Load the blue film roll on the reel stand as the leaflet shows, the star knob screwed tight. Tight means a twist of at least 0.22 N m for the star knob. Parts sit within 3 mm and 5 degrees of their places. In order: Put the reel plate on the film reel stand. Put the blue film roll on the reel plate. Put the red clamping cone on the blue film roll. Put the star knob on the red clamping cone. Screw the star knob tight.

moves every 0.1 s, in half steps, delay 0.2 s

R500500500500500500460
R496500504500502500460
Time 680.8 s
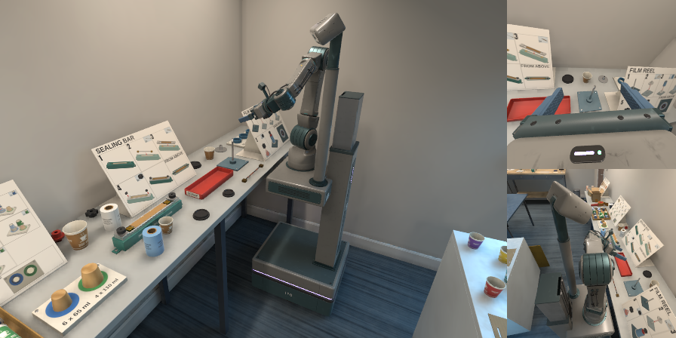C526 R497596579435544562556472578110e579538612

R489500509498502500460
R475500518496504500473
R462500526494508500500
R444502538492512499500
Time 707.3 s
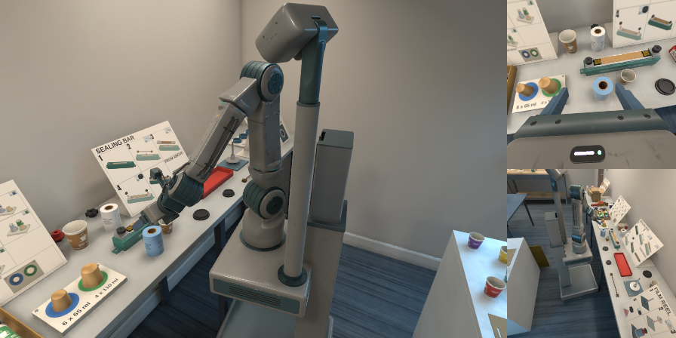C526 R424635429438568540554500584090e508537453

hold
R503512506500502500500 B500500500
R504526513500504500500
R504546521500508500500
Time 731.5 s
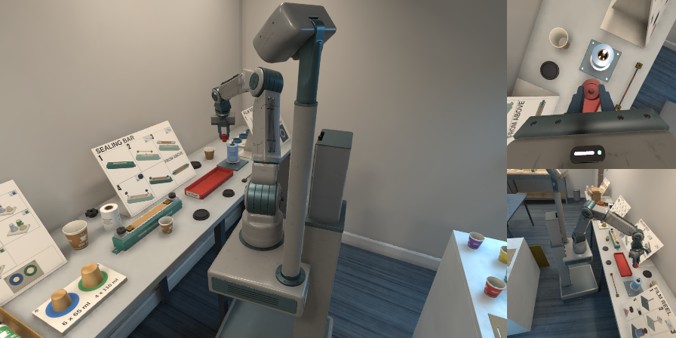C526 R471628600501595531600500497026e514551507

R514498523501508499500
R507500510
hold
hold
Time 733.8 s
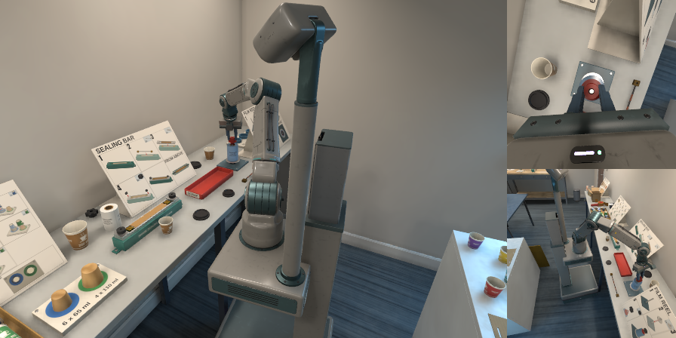C526 R476641614504595532600500490027e514561521

R500510500
R500506500
hold
hold
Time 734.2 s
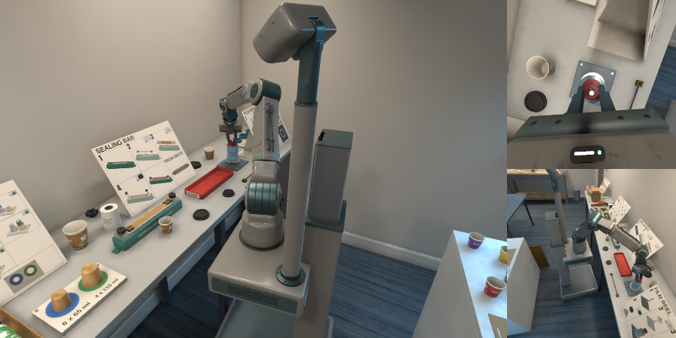C526 R476644614503594533600500490026e514561521

R500502500497500500530
R500500500
hold
R500498500
hold
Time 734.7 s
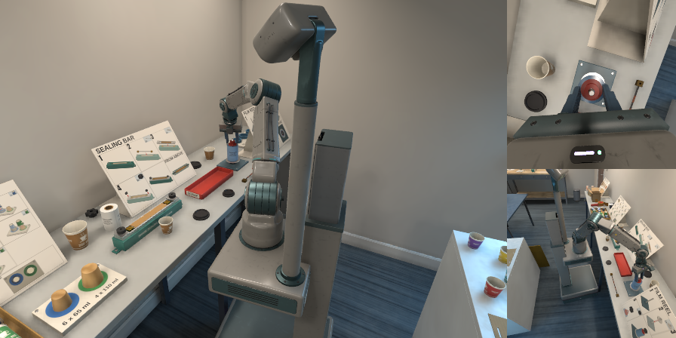C526 R476644614503595532600500490057e514561522

hold
R500492500
R499482499
R497472494
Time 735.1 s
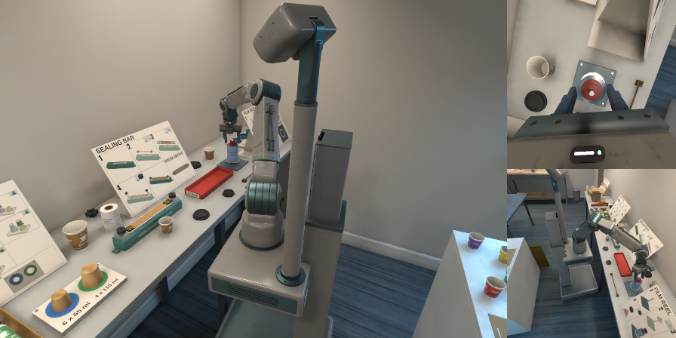C526 R476643614503595532600500490056e514561522

R495464489500500500503
R486456477
R477454464501498501500
R469460447503496500500
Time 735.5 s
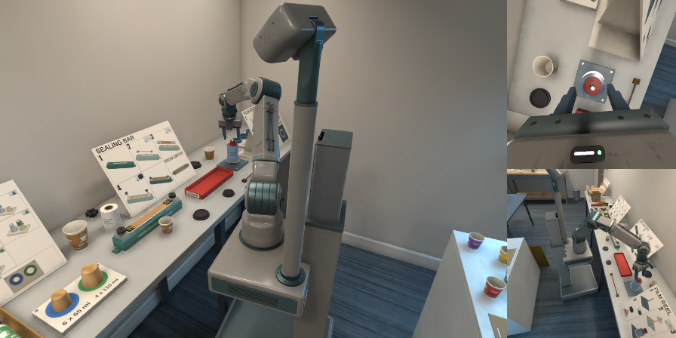C526 R475635612503595532600500490059e514558518

R462466434501496499500
R453472423500496500500
R449478416500494500500
R448482411500494500500
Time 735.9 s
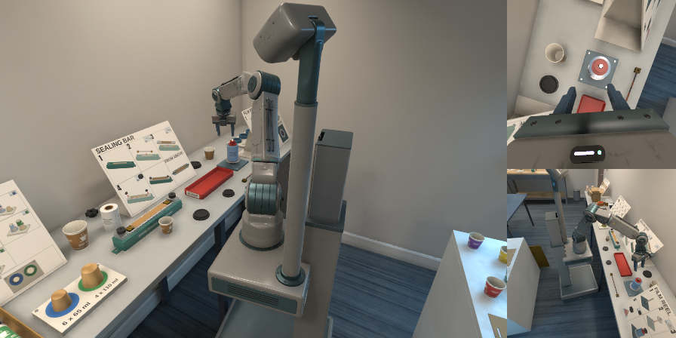C526 R466628598502594533600500493059e511550507

R445482411500494500500
R447482413500494500500
R445484414500494500500
R438488418500494500500
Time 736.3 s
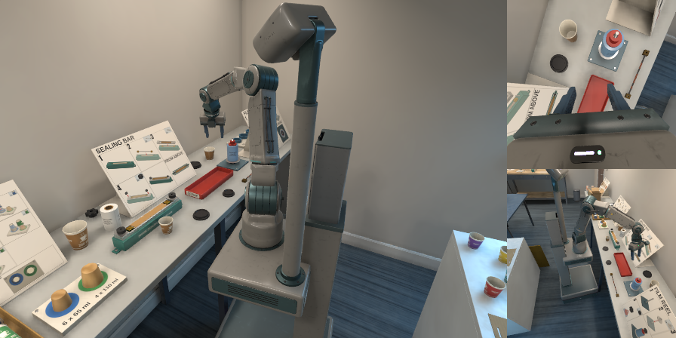C526 R454624579501594534600500498059e508544493

R434490422500494500500
R431492425501494501500e488494476
R429494426503494500500
R428498428501496499500
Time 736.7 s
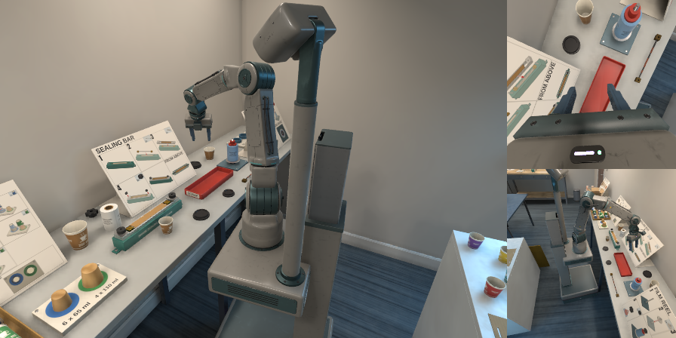C526 R440621561498594535600501503059e505541484

R425500428500494500500
R429500426500494500500
R432500421501494501500
R431500419501494501500
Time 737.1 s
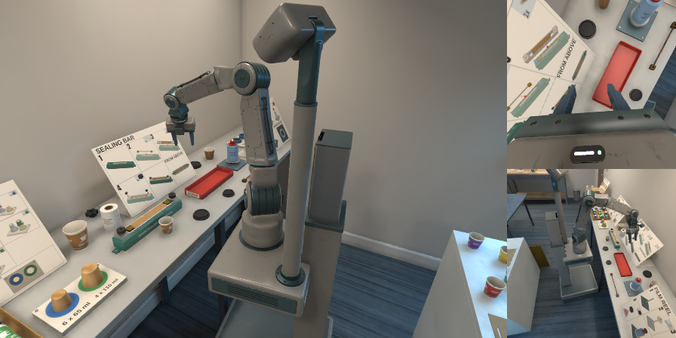C526 R424621545498593536600500507059e500541483

R434500419500494500500
R434500422500494500500
R431500422503494500500
R428500422503494500500
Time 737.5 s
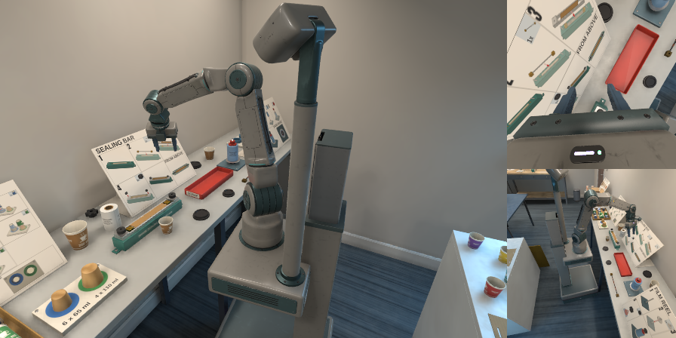C526 R408621525495593537599500512059e494542483

R428500422500494500500e453518520
R428500425500494500500e447522520
R428500425501494501500
R427502424501494501500
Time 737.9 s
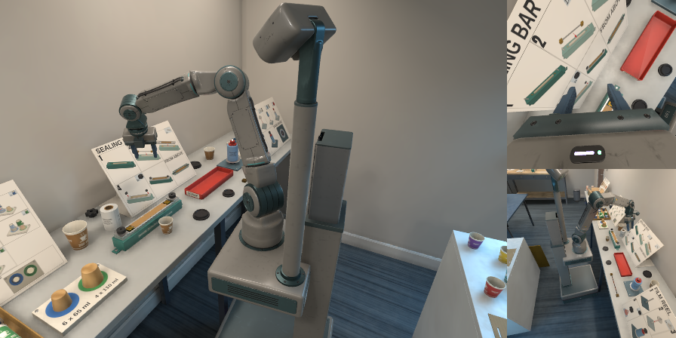C526 R394621510494593538599500515059e483546486

R426504426501494501500
R425510433501494501500
R425518439501494501500
R423530449503494500500
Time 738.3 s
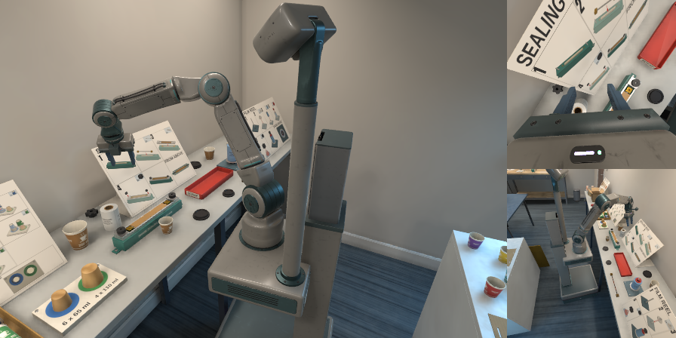C526 R378622494492592538598500519059e468553486

R423540457503492500500
R424552467
R427560476501494501500
R434570486501494501500
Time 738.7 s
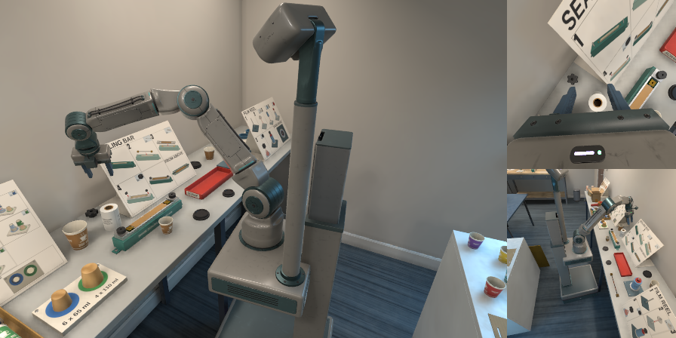C526 R361630484491592539597500524059e451564483

R442576495e445562500
R455578505499496501500
R466578511
R477568514
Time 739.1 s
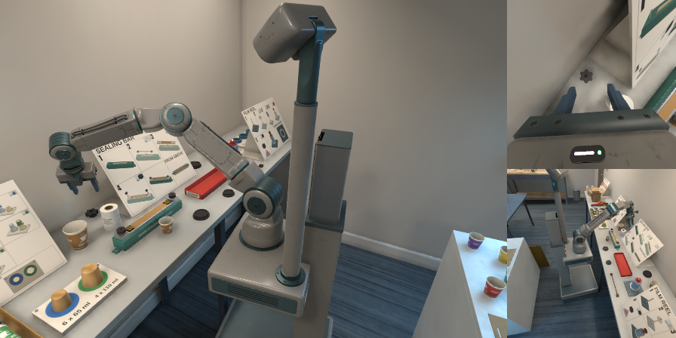C526 R349647482490592539596499527059e438577483

R487556512
R494540511
R496522507
R499510504
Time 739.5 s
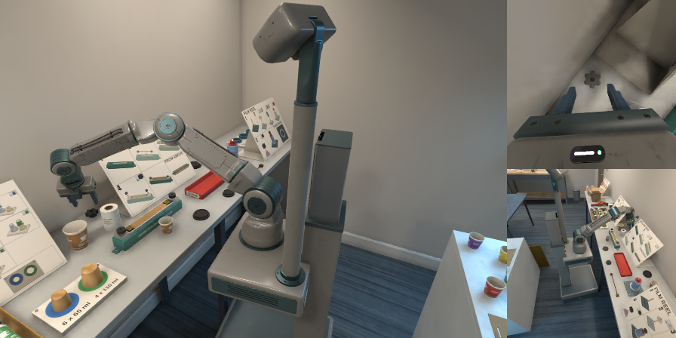C526 R345659485489592539596500527059e434584483

hold
hold
hold
hold
hold
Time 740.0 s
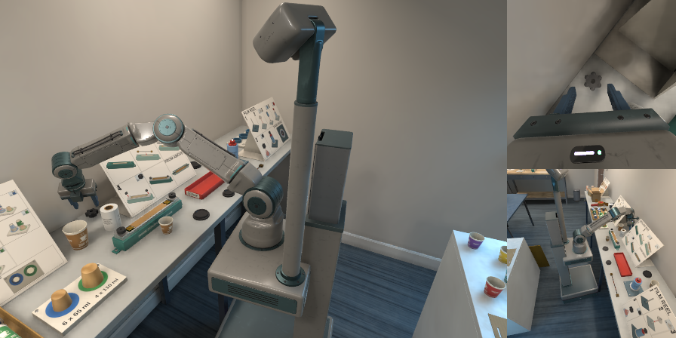C526 R345661485489592539596500527059e434584484

hold
R500504503
R498510507
R500520514501502499500
R498526518
R498530516
R498532513
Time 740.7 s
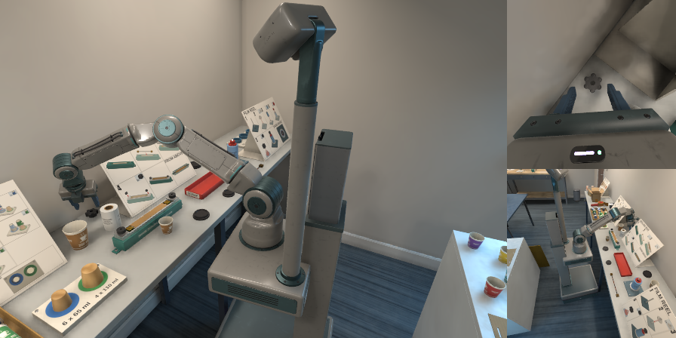C526 R345664487490591539596499526059e433586484

R500530508
R500526503
R501518501
R500512500
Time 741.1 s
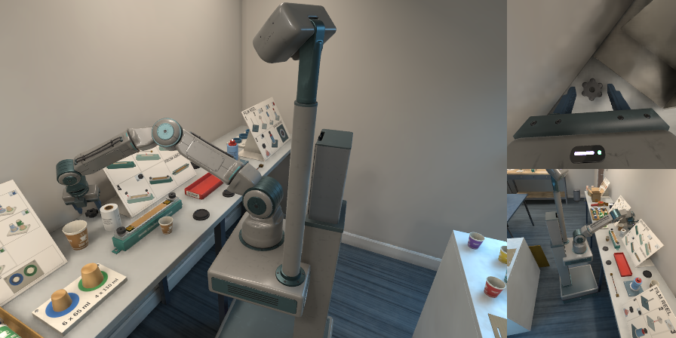C526 R344671490490591539596499526059e432589485

hold
hold
R500498500501500501460
R500500500501500501460
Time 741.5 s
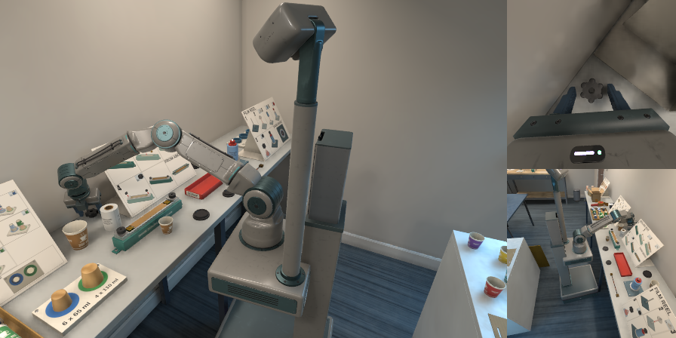C526 R344673490490591539596499526059e431590485

R500500500500500500460
R500500500500500500490
R500500500499500501490
R500500500500500500490
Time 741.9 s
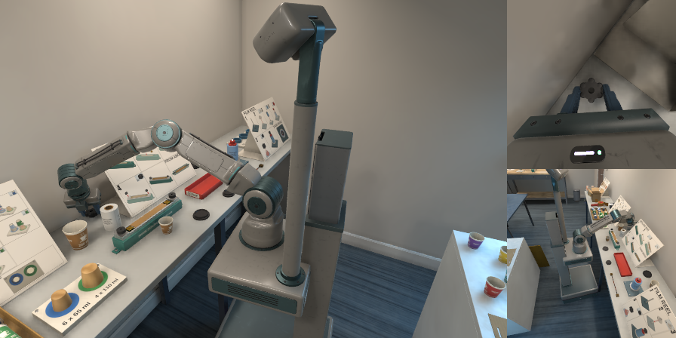C526 R344673490490591540596500526042e431589485

hold
hold
hold
hold
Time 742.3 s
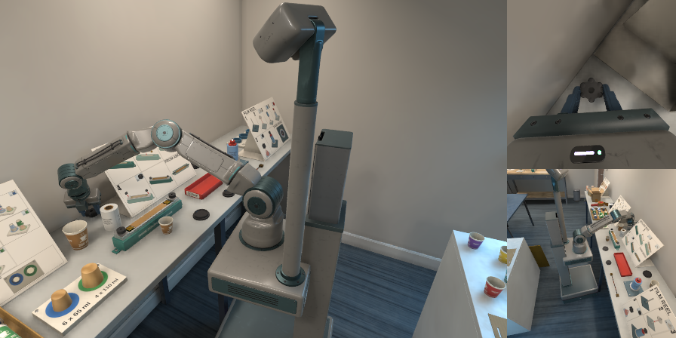C526 R344673490489591540596500526041e431590485

hold
R500496500
R501490499
R501480496
R502472493e506492503
R503460489
R506450486
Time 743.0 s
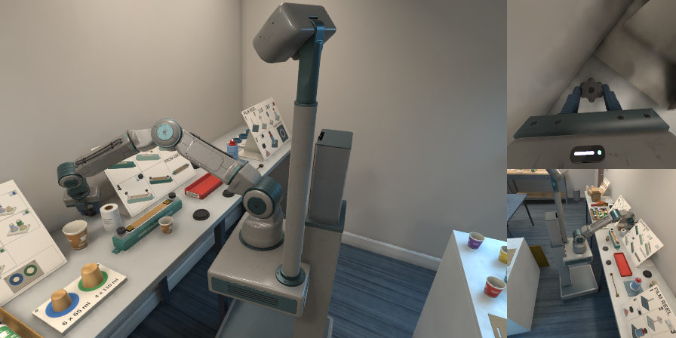C526 R344670489489591540596500526041e432588485

R512438478
R518430472
R527424474
R536422479500502500500
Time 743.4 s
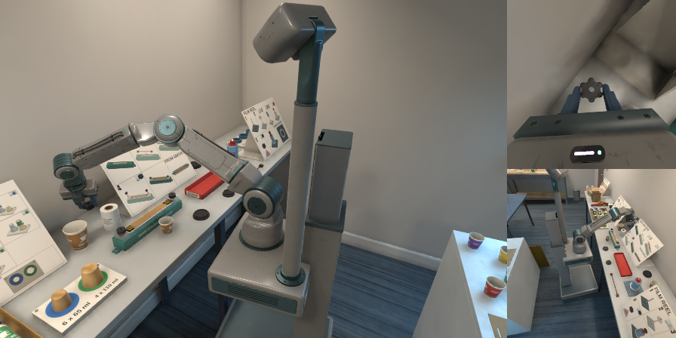C526 R346658485489591540596500526041e436581483

R548422490
R561422497499502499500
R571424507499502499500e565438513
R573430516e572440514
